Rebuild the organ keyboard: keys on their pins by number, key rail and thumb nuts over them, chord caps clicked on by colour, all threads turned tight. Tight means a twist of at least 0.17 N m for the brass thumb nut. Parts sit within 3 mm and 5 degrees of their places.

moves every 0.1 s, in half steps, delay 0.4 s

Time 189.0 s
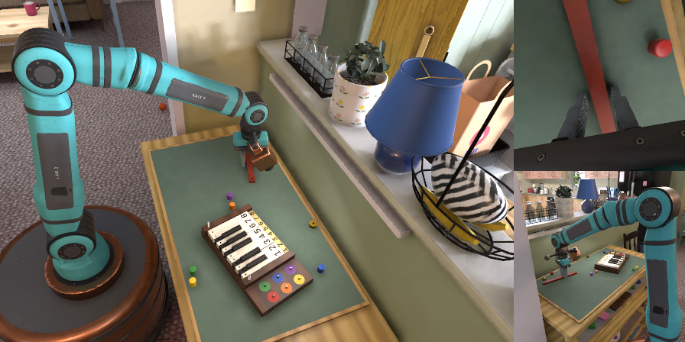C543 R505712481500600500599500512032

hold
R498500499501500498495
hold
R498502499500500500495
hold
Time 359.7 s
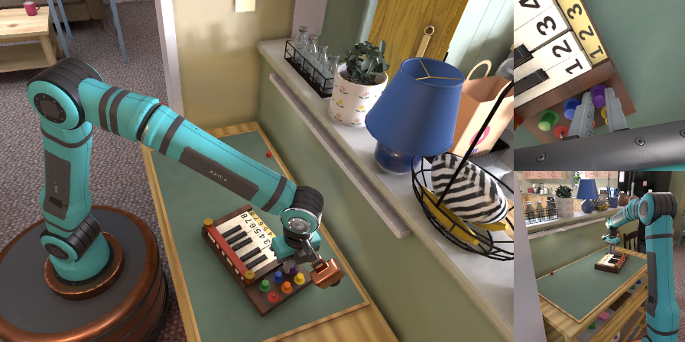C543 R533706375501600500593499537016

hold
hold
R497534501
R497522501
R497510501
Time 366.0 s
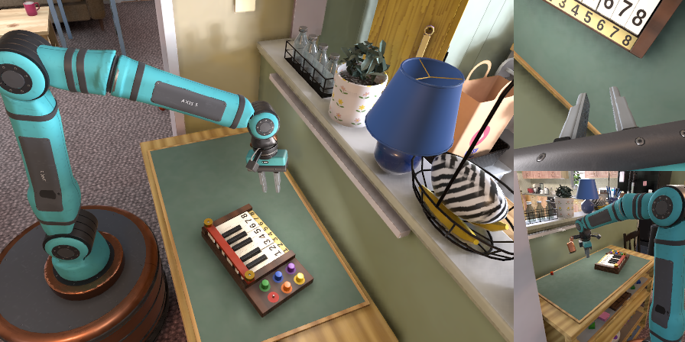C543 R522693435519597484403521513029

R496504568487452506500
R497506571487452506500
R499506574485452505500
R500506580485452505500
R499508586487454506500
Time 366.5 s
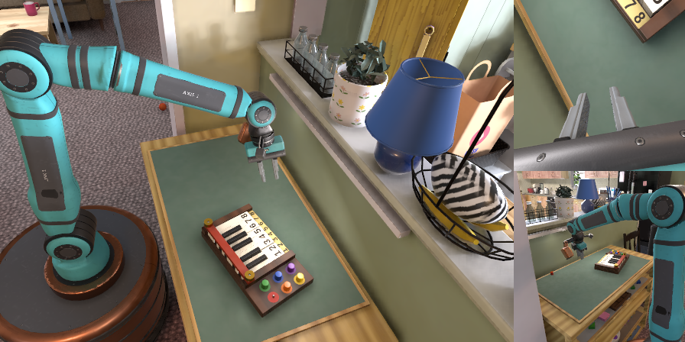C543 R521694448522596482404517477029

R501510594487454506500
R503512603487454506500
R506516614487456506500
R510520618488462504500
R510526614491470504500
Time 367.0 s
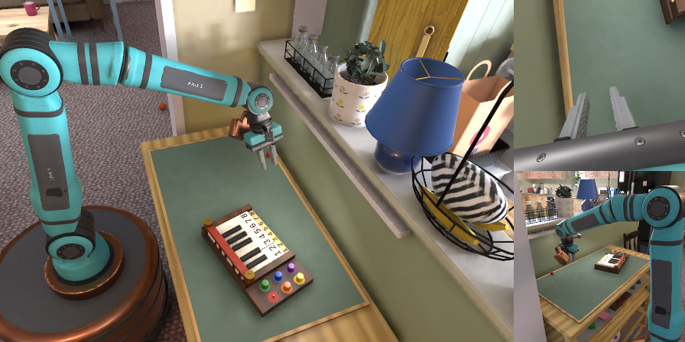C543 R521695466524595480417509444029

R510530600493478503500
R507530570496486502500
R504524540499492502500
R501516514500496500500
hold
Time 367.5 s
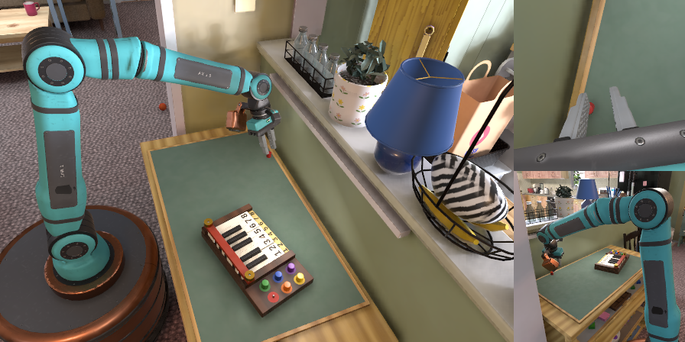C543 R523700489526594478435501424029

hold
R498500499
hold
hold
hold
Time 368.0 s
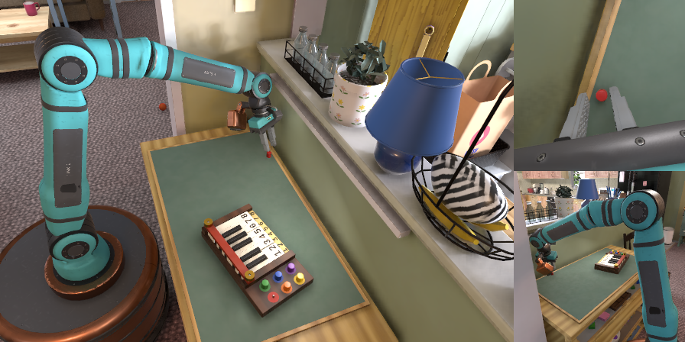C543 R523703494527594478438500422029

hold
R497498498
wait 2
R497514498
R498528499
R497538498
R498538499
R498534499
R498530499
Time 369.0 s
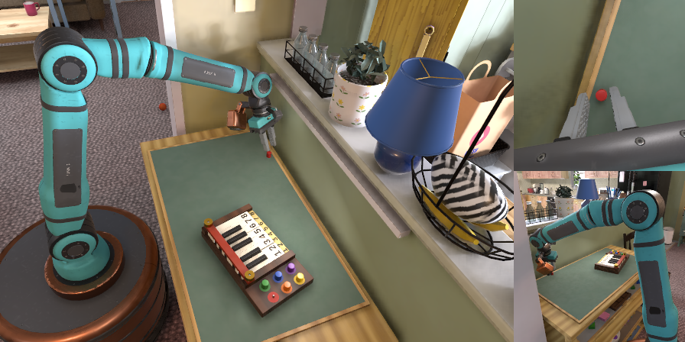C543 R523704494527594479438500422029

R498520499
hold
hold
R497500501500500500471
hold
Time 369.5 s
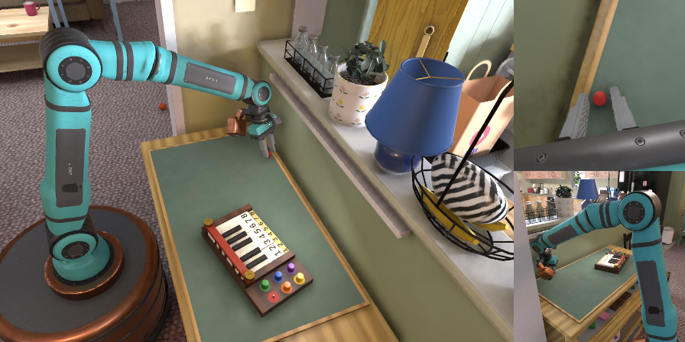C543 R523711494527594478438500422029

hold
hold
hold
hold
R498480499
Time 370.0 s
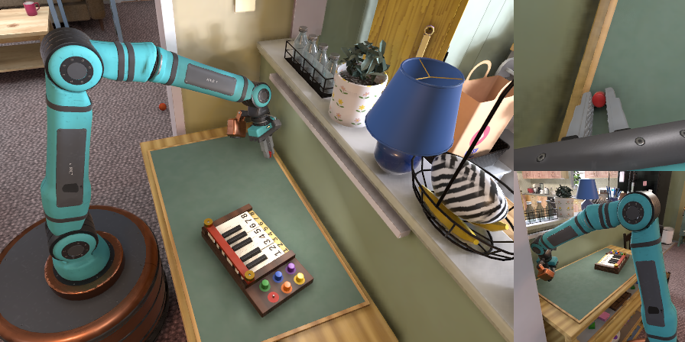C543 R523712494527594478438500422016

R498464496
R497456489501502498500
R497464475502508501500
R497470444503518502500
R497470414505528503500
R495470382508538502500
R493472365508542502500
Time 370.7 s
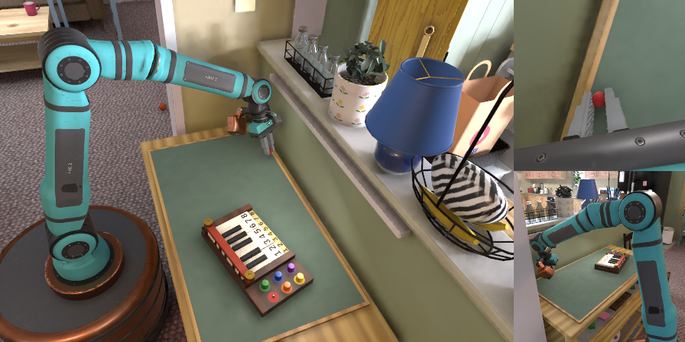C543 R523707494527594479437500422016

R493476358508546502500
R492480355505546503500
R494482353504548505500
R494484353504548505500
R494486353502548504500
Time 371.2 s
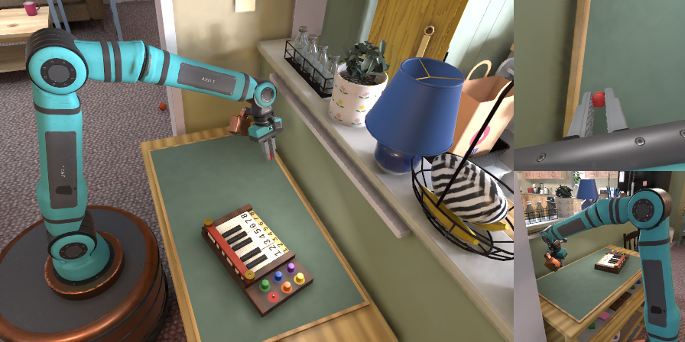C543 R523701473520596478421502438016

R494488353501548503500
R494490353501548503500
R494492353500548504500
R494494353498548503500
R494496353496548502500
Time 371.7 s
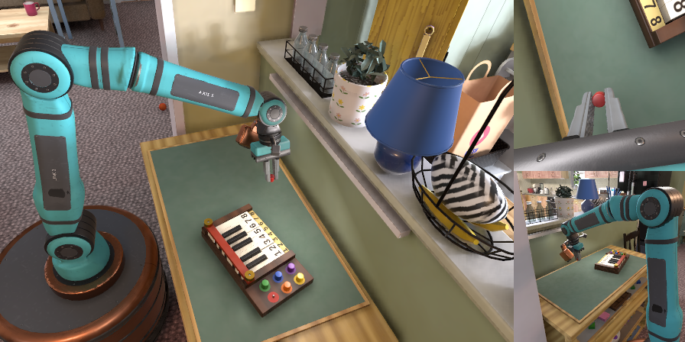C543 R522697443509597477405501469016

R495498351496548502500
R495500351495548504500
R495502351493548503500
R494504353493548503500
R494506353492548502500
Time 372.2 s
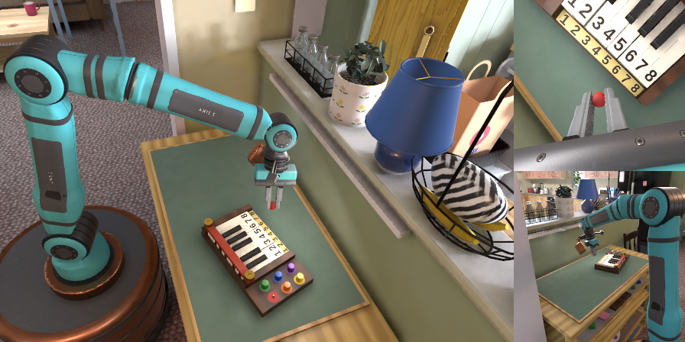C543 R522695412498597476400499503016

R494510353491546504500
R495512354489546503500
R496518361489544503500
R495522385490536501500
R497528414492526502500
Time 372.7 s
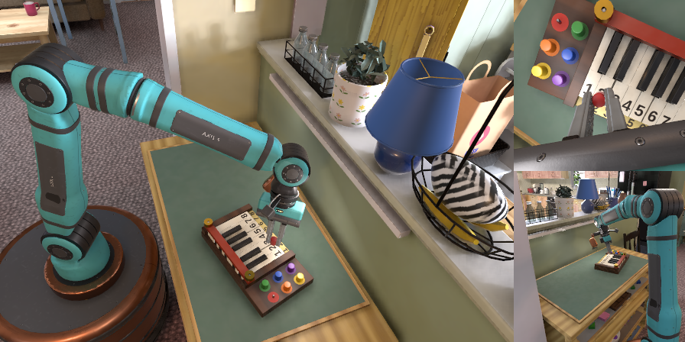C543 R521696381487596475407497538016

R498526450495516501500
R500522477
hold
hold
R499502502
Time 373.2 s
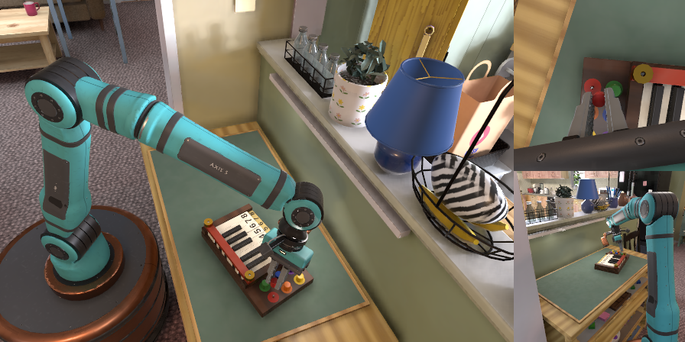C543 R521700357479594474421499561016

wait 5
R499500502
hold
hold
R497506501
R497510501
R497514501
R498514499
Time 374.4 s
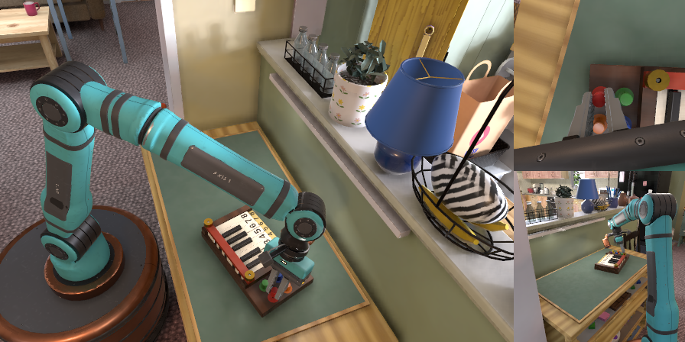C543 R521702355478594474422499563016

R498518499
R498520499
R499516502
hold
hold
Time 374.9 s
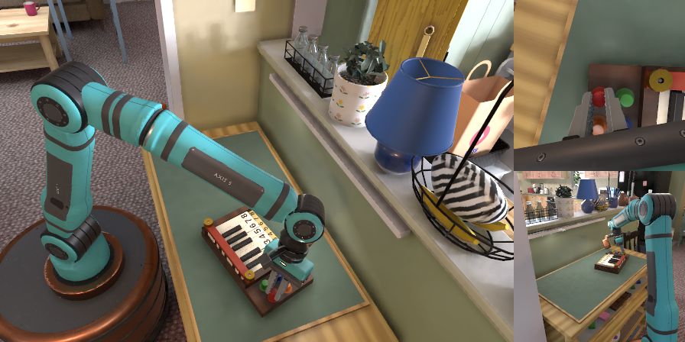C543 R521704355478594474422499563016

hold
R498514499
R497522498
R495530497
R495536497
R493542496
R493546496
R493546496
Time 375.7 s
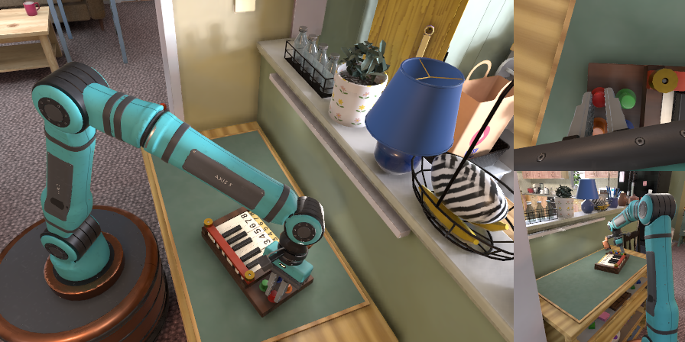C543 R521706355478594473422500563016

hold
hold
hold
hold
R495532497
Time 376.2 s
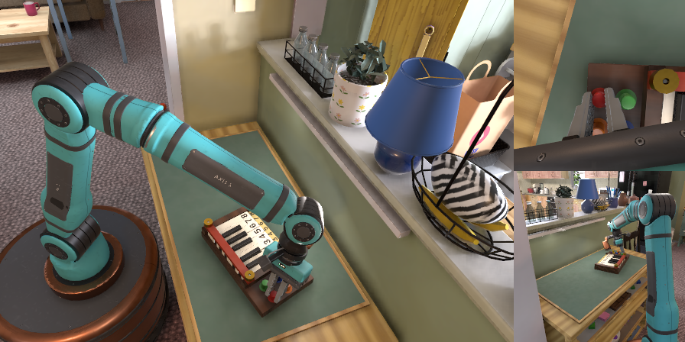C543 R521706355478594473422500563016

R497522498
R498508499
R499498502
R499496502
hold
hold
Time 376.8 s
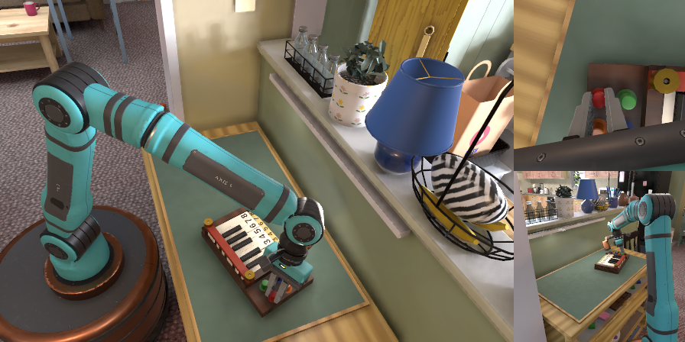C543 R521707355478594473422499563016

R497498501
R497500501500500500510
R499500502500500500506
hold
R500502500
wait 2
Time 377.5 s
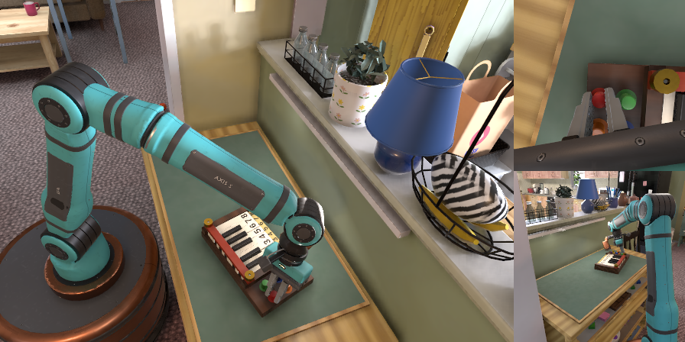C543 R521706355478594474422499563026

hold
R497494501
R497484501
R497464501
R499444502500500500540
R499418502500500500540
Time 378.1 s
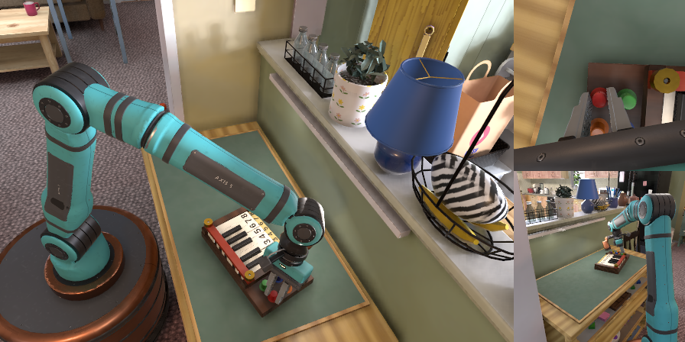C543 R521706355478594474422499563022

R499396502500500500540
R497376501500500500520
R498366499
R498370499
R498384499
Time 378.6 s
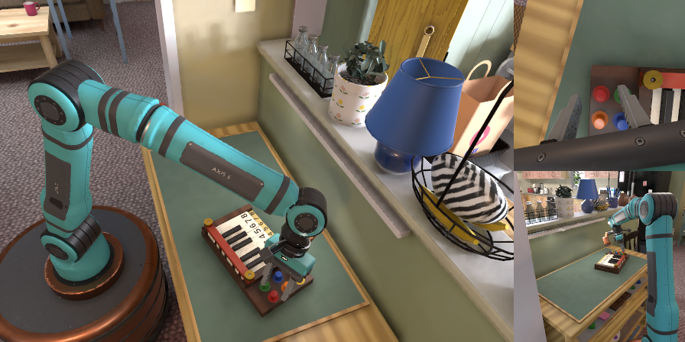C543 R521694355478594474422499563068

R497412501
R497440501
R499468502
hold
hold
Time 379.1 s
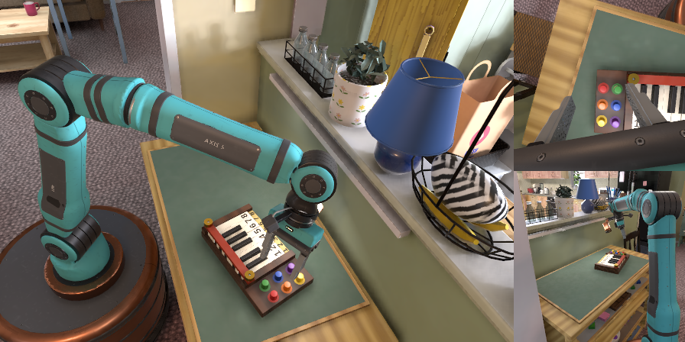C543 R521668355478594474422499563070

hold
hold
hold
hold
hold
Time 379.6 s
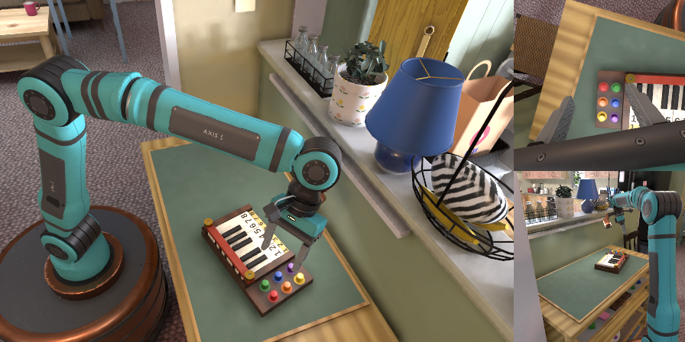C543 R521664355478594474422499563070

hold
hold
hold
hold
hold
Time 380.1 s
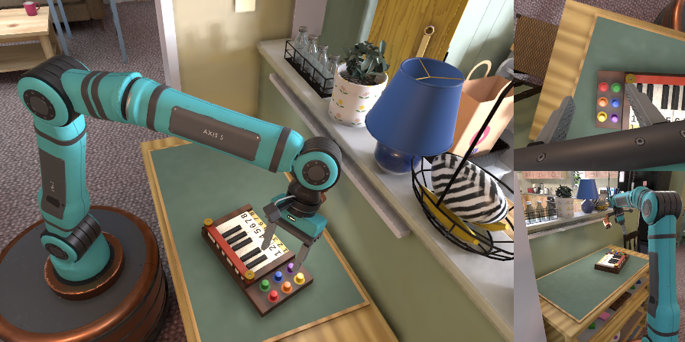C543 R521664355478594474422499563070

hold
hold
hold
hold
hold
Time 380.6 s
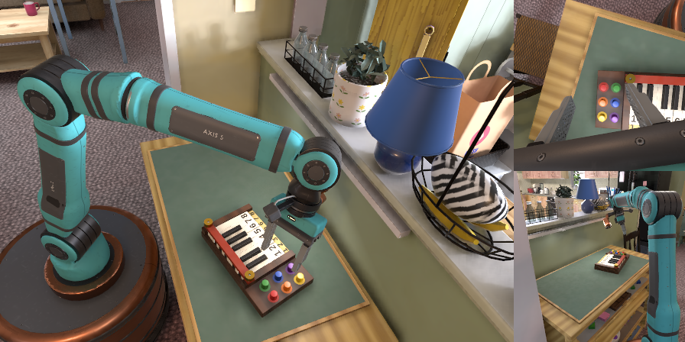C543 R521664355478594474422499563070

done
